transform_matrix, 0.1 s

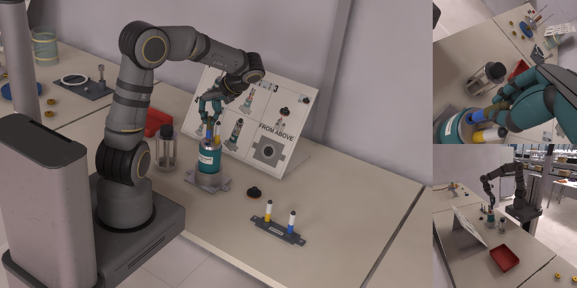R 396 1 221, 0 0 -100, -1 100 0, 7, tips 13 29 104, 20 47 105, 5 48 106. Base. Camera -592 -670 889, 71 46 -53, 58 -81 7
matrix: -1.000 -0.007 0.004 0.396 -0.007 1.000 0.001 0.001 -0.004 0.001 -1.000 0.221; gripper: 0.007; thumb: 0.013 0.029 0.104; index: 0.020 0.047 0.105; middle: 0.005 0.048 0.106
base: 0.000 0.000 0.000

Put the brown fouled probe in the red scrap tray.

matrix: -1.000 0.002 0.010 0.396 0.002 1.000 -0.007 0.002 -0.010 -0.007 -1.000 0.276; gripper: 0.000; thumb: 0.014 0.043 0.099; index: 0.019 0.040 0.103; middle: 0.005 0.039 0.101
